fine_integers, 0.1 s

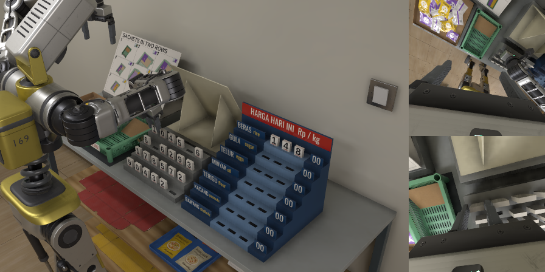R 477 34 138, 26 1 -97, 1 -100 0, 37. L 403 220 469, 0 0 -100, 30 -95 0, 110. Base. Camera -445 -1208 1043, 59 61 -53, 71 -70 -2
47698,3367,13813,-31099,-218,-4066,3676,40279,22047,46919,31054,4751,15,11000,0,0,0

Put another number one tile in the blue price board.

47699,3348,13839,-31101,-214,-4074,2176,40297,22026,46899,31055,4750,16,11000,0,0,0
